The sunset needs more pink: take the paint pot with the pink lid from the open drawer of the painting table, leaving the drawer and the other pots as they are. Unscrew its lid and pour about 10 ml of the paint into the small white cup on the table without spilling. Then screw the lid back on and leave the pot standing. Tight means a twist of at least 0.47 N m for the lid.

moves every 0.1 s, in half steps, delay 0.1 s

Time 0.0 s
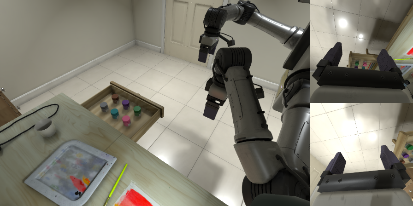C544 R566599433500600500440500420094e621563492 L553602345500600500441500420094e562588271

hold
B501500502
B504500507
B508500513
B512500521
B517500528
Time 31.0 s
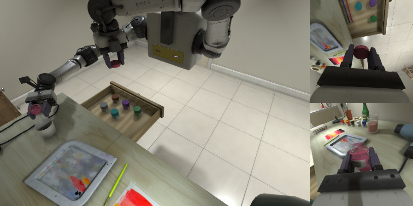C544 R386616350524511404403500476039e396619473 L464577378500600500585500552038e545523377

hold
R519490506496494498500
R538482511492488496500
R558474517490480493500
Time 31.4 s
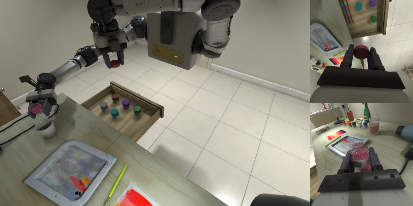C544 R388615351527509404404500473039e396619473 L463577378500600500585500552038e545523377

R573470520488474491500
R585466523486468491500
R592468526483466490500e511528504
R595470526483466488500
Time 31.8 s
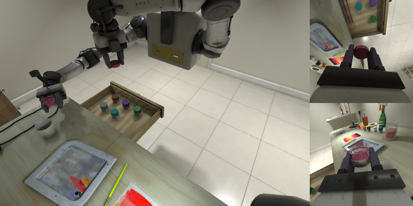C544 R403609355545499411411503455039e397624475 L463577378500600500585500552038e545523377

R595472526484466489500
R596474528484466489500
R596474528483466490500
R594474529482466489500
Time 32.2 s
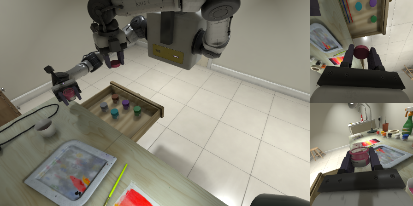C544 R423603361564485424424503435039e401630475 L463577378500600500585500552038e545523377

R594474529484466489500
R594474529487470490500
R594476529488476491500e534534482
R596476528492486496500e529532488
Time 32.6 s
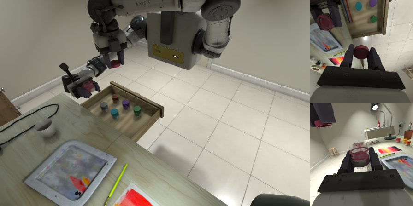C544 R443598367577473442440500420039e406637471 L463577378500600500585500552038e545523377

R598476527496494498500e516520498
R589478525
R574482522
R554488515
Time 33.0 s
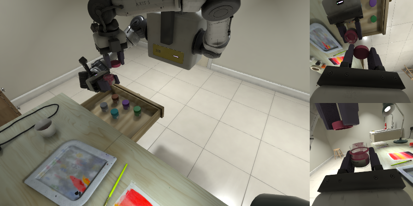C544 R462593373579470447444499417039e410641470 L464577378500600500585500552038e545523377

R537492510
R518496504
R507498502
hold
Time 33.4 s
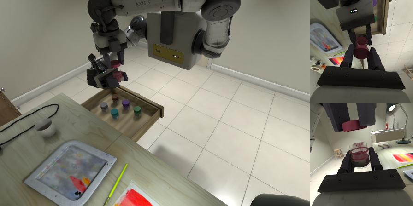C544 R468592375579470447444499417039e410641470 L464577378500600500585500552038e545523377

hold
hold
hold
hold
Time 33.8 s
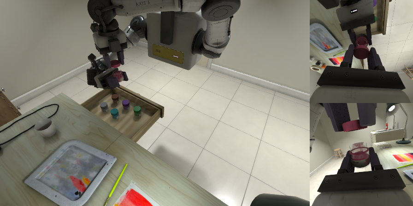C544 R468592375579470447444499417039e410641470 L463577378500600500585500552038e545523377

hold
hold
hold
hold
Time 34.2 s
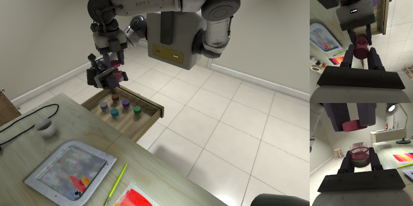C544 R468592375579470447444499417039e410641470 L463577378500600500585500552038e545523377

hold
hold
hold
hold
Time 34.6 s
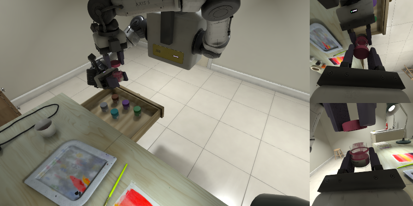C544 R468592375579470447444499417039e410641470 L463577378500600500585500552038e545523377

L500516500
L501532502
L503540500
L502532499500504500500
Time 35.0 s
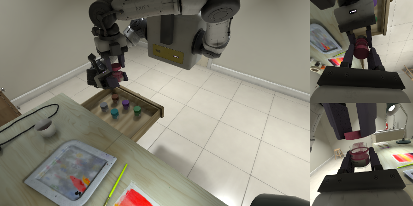C544 R468592375579470447444499417039e410641470 L464581378500600500585500552038e545524376

L500520500500526500500
L500508500500554500500
L500502500500584500500e499524478
L500500500500604500500
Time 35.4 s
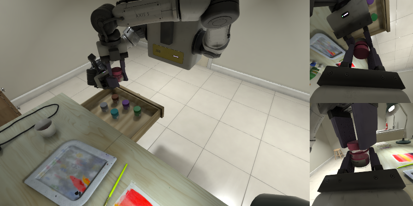C544 R468592375579470447444499417039e410641470 L464584378500600500596500529038e545528373

L499500498500614500500e498532474
L499502498500616500500
L499502498500616500500e498534477
L500502500500614500500
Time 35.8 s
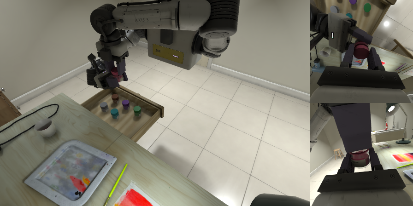C544 R468592375579470447444499417039e410641470 L464585378500600500587500451038e545534368

L500500500500614500500e497530482
L500502500500616500500
L500502500500616500500e495530484
L498502501500616500500
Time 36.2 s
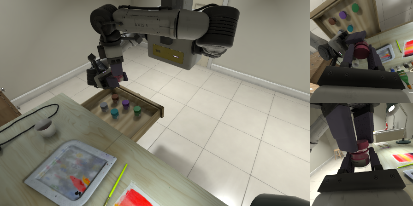C544 R468592375579470447444499417039e410641470 L464585378500600500524500403038e544541363

L498502501500614500500e493526488
L498502501500614500500
L500502500500616500500e494526489
L500502500500616500500
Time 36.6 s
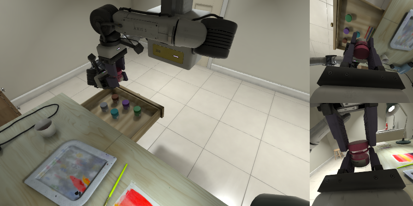C544 R468592375579470447444499417039e410641470 L464585378500600500446500416038e543547361

L500502500500616500500e493526490
L498502501500616500500
L498502501502616499500e492522493
L498502501502616499500
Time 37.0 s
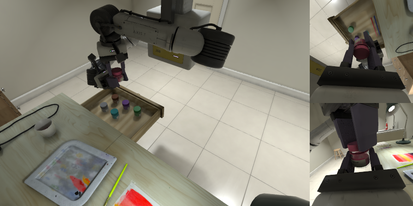C544 R468592375579470447444499417039e410641470 L464585378500600500401500483038e542552358

L500502500500616500500
L500502500501612502500e495522494
L500502500500600500500
L500502500500586500500e500500500
